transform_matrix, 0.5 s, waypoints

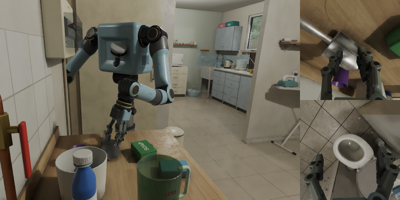R 486 -406 60, 0 0 -100, 0 100 0, 104. L 494 316 40, 28 -15 -95, 2 99 -15, 33. Camera 1059 819 407, -84 -49 -25, -51 86 4
right matrix: -1.000 0.000 -0.001 0.486 0.000 1.000 0.000 -0.406 0.001 0.000 -1.000 0.060; gripper: 0.104
left matrix: -0.961 0.015 0.276 0.494 -0.027 0.988 -0.149 0.316 -0.275 -0.151 -0.949 0.040; gripper: 0.033

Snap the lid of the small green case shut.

right matrix: -1.000 0.000 0.000 0.486 0.000 1.000 0.000 -0.406 0.000 0.000 -1.000 0.060
left matrix: -0.961 0.014 0.276 0.490 -0.028 0.988 -0.149 0.319 -0.275 -0.151 -0.949 0.046
